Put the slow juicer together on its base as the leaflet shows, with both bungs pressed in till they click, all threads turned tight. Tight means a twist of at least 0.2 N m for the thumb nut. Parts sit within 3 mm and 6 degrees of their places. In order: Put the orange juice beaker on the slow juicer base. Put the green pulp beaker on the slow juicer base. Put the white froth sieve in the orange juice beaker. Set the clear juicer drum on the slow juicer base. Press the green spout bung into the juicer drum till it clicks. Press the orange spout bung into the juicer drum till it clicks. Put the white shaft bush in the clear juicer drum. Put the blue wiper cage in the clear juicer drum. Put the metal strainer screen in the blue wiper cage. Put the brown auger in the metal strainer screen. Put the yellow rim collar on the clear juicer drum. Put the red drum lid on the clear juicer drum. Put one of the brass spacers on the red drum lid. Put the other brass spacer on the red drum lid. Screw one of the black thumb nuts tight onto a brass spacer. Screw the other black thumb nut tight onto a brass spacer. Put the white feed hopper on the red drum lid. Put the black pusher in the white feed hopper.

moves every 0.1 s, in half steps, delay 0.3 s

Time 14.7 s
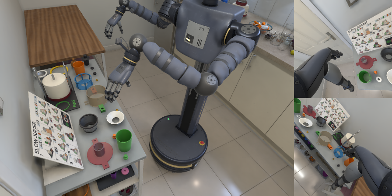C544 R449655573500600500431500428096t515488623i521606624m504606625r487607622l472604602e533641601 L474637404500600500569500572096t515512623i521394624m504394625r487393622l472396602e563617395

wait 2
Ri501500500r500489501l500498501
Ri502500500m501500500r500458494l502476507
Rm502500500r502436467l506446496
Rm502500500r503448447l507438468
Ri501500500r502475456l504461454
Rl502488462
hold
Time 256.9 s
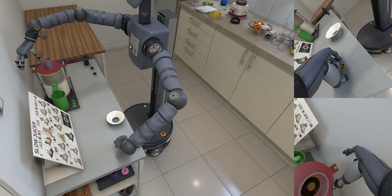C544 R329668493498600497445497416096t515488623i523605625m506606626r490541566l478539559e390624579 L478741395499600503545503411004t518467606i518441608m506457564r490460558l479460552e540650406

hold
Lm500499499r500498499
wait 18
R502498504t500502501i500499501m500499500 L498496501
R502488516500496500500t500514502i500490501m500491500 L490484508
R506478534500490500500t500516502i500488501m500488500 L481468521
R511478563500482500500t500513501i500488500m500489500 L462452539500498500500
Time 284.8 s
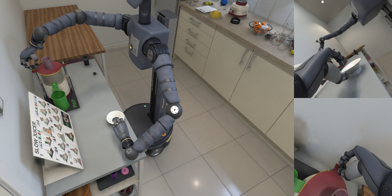C544 R330673492496600501410497456015t515530624i523557625m506564625r490543556l478542551e390627575 L468727427464559572527581447030t515476624i523431626m506431625r490460566l479461560e543685420

hold
hold
R494504533499500498500t499510498i500500499m500491497
R488504555498500496500t500502499i500500499m500498499
R473504544500502494500t499497500i499499499m500500499
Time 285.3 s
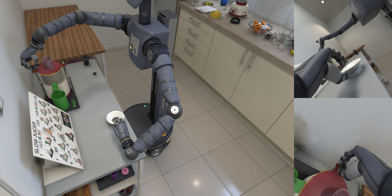C544 R330674492496600501410497456015t515530624i523557625m506564625r490543556l478542551e390627575 L468727427464559572527581447030t515476624i523431626m506431625r490460566l479461560e543685420

R460504519501502493500t495495500i498496499m500500499 L499496507
R483504479t497497500i498496499m500505501 L497496508
R519502442t499498500i499504500m500502501r500499502l500499501e508492451
R545500451i500507500r500498503l500499504 L504502494
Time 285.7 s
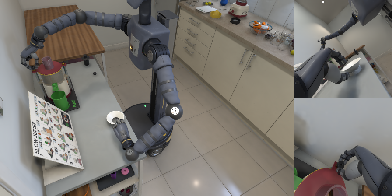C544 R327674496499600500411499455021t516528624i525563626m506564624r490543556l478542551e389629577 L468728426464559572527581448030t515476624i523431626m506431625r490460566l479461560e543685420

R553498480t509502501
R514498535t506504500l501499502 L504500498
R473500570t502501500m500499499r500500502l501499502
R455502549t500501500m499494498r500500502 L498498505
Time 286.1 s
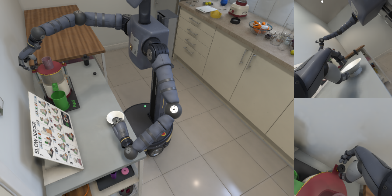C544 R332674490500600500411500455027t512524624i524565625m506567625r490542558l478541553e390627574 L468727427464559572526581447030t515476624i523431626m506431625r490460566l479461560e543685420

R461502505t499500500 L497498503
R494500455r500500502l500500502
R523500436r500500502e507494449
R543498458l500500502e504486483
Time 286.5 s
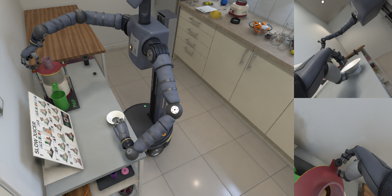C544 R326674498500600500411500455026t516526624i524568625m506567625r490541561l479540556e389629577 L468727427464559572527581447030t515476624i523431626m506431625r490460566l479461560e543685420

R544500492t510507500m500501500r500500502
R508500544t504504500r500500502l500500501
R473500572t501501500r500500502l501500501
R457502548m499494499
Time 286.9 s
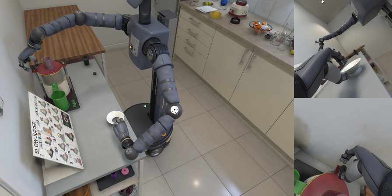C544 R332674489500600500411500455028t513525624i524567625m506567625r490541563l478540558e390627574 L468727427464559572527581447030t515476624i523431626m506431625r490460566l479461560e543685420

R461504501r500499501
R494500453m500499500r500499501
R523500436l500500501
R543498458e503490486
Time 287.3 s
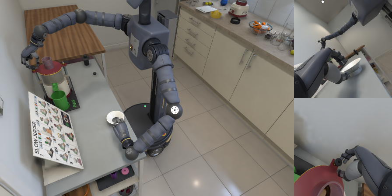C544 R327674498500600500411500455026t516527624i524568625m506568625r490541565l479540559e389629577 L468727427464559572527581447030t515476624i523431626m506431625r490460566l479461560e543685420

R543500493t509507500e499486524
R507500543t503503499i500501500e495494550 L500500500
R473500572t500501500e495498556
R457502548t499500500e498506520 L499498503
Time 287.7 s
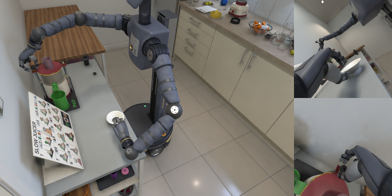C544 R332674489500600500411500455028t514525625i524567625m506567625r490540566l479539559e390627574 L468727427464559572526581447030t515476624i523431626m506431625r490460566l479461560e543685420

R461502501i499496499e503506471
R492500454i499498500e506506446
R523498436e507498449
R543498458e503492486
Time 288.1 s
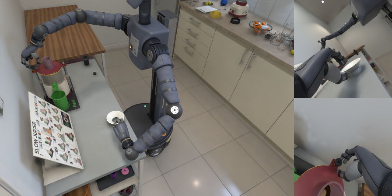C544 R327674498500600500411500455027t515526624i524569625m506568625r490540566l479540560e389628577 L468727427464559572527581447030t515476624i523431626m506431625r490460566l479461560e543685420

R544498492t510507500
R509500544t503504500
R473502572t501501500
R455504549t499500500
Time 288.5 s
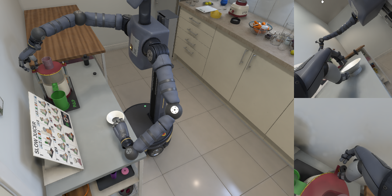C544 R332674489500600500411500455028t514525625i523568625m506568625r490540566l479540560e390627574 L468727427464559572527581448030t515476624i523431626m506431625r490460566l479461559e543685420

R462504503
R492500454i500498500
R523500434e509492449
R543498458
